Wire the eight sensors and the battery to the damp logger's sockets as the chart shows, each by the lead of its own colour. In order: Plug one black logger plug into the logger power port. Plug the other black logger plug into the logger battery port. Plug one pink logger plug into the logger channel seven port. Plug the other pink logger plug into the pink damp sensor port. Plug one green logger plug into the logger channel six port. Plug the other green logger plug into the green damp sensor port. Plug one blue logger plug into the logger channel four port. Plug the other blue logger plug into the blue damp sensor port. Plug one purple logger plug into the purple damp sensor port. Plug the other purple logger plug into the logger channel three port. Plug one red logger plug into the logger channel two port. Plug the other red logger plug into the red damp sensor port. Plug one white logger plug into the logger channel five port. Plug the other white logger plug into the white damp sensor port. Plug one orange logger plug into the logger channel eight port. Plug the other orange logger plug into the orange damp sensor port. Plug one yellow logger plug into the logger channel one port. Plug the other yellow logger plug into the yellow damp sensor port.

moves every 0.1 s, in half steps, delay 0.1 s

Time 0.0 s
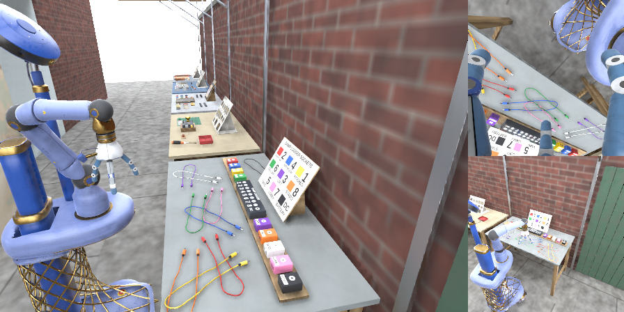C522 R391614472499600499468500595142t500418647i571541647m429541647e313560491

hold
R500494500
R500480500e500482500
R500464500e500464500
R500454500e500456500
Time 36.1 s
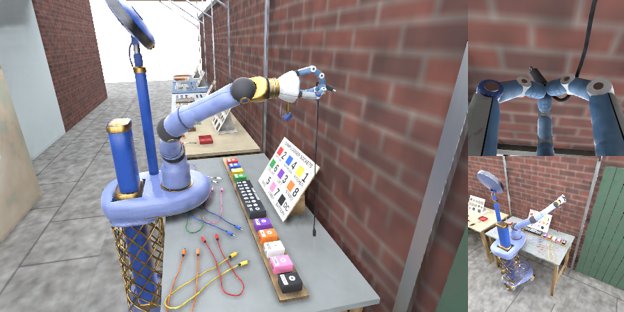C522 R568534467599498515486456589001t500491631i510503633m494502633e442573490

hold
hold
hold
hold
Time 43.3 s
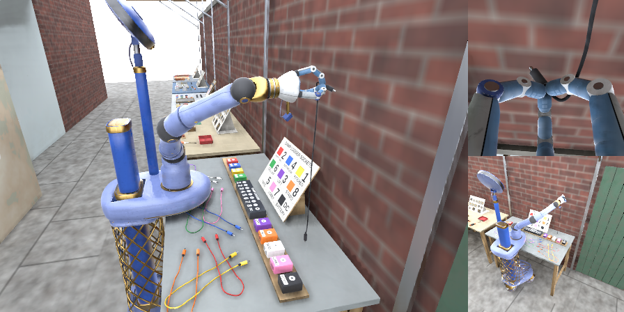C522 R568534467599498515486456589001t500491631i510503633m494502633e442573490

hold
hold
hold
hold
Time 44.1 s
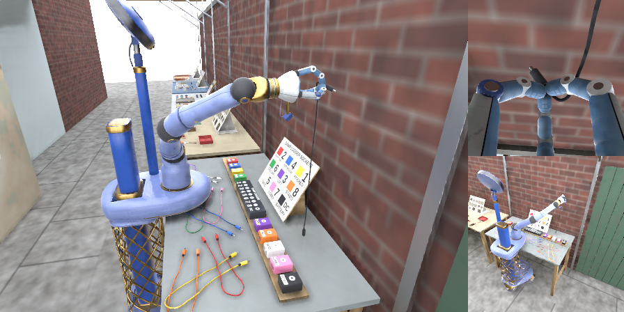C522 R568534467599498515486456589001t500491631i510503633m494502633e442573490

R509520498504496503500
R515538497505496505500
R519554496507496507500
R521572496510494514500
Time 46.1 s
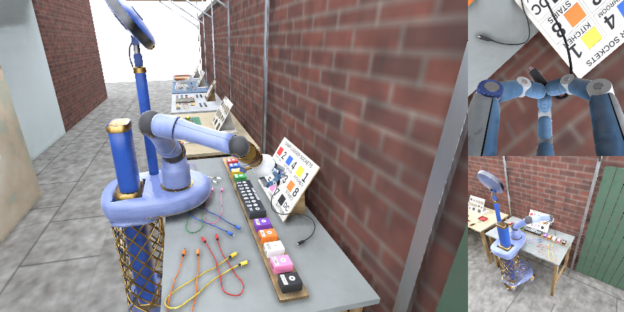C522 R537631498561568540551427546001t500491631i510503633m494502633e421568492

R436596579
R446592581500498502500
R458588580
R477582567
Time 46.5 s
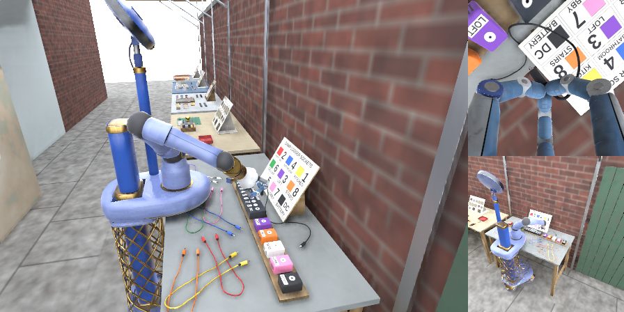C522 R524651515561569540552428546001t500491631i510503633m494502633e415570491

R494574550
R510562531
R519550516
R517534505
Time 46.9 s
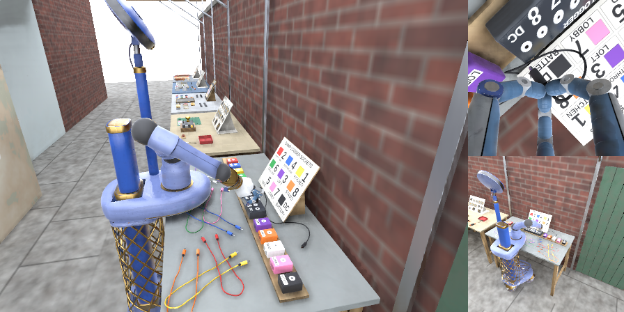C522 R524666525561568541551427546001t500491631i510503633m494502633e424576486

R512520500
hold
hold
R500500500
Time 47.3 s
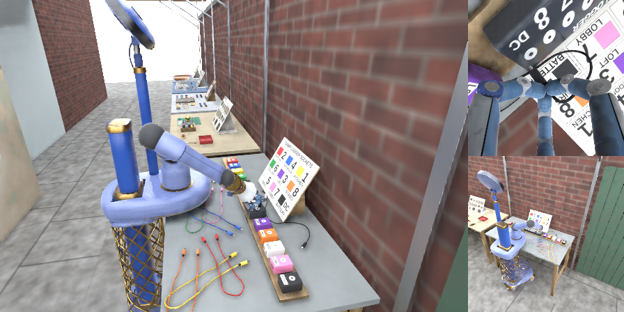C522 R526670525560569541552428546001t500491631i510503633m494502633e426577485

hold
hold
R497500504500500502500
R495500507498500502500
R494502511497500504500
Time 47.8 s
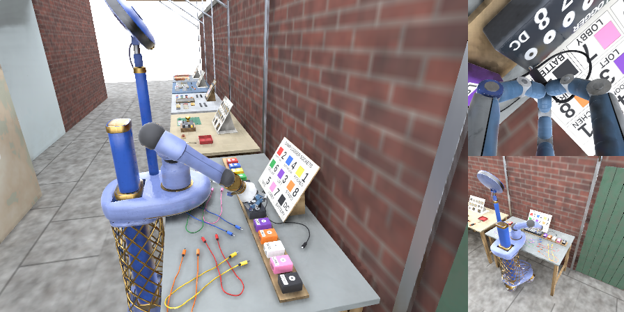C522 R526670526560569540552428546001t500491631i510503633m494502633e427576486

R493502513497500504500
R493504513497500504500
R494508509
R497510504
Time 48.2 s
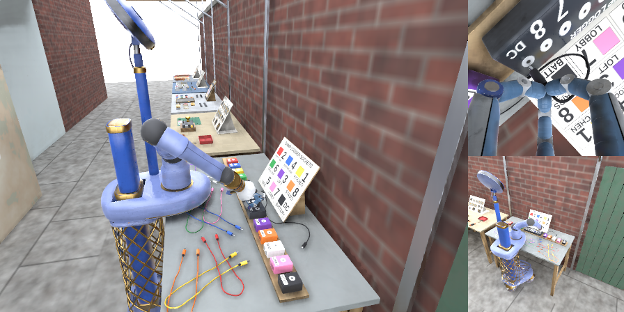C522 R525671528558572539554430548001t500491631i510503633m494502633e429574488

R500510500
R500508500
R500510500
R500510500
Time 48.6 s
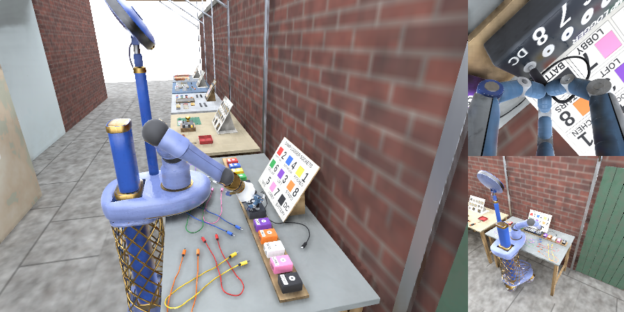C522 R524673528558571539554430548001t500491631i510503633m494502633e430575487

R500508500
hold
Ri481491484
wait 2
R498506502
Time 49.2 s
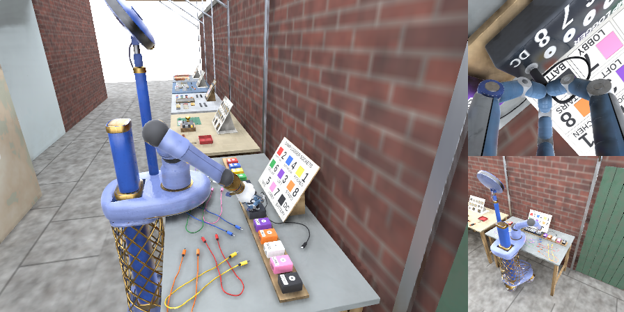C522 R524674528558571539554430548001t500491631i510503633m494502634e430575487

R496508501
R496512501
R498516500
R500518500
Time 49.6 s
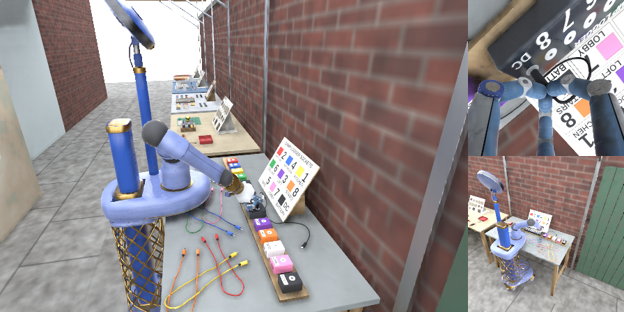C522 R523675528558571539554430548001t500492631i510504633m494503633e429576486

R500514500
Rt500510493
Rm521488482
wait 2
R500504500
R500498500
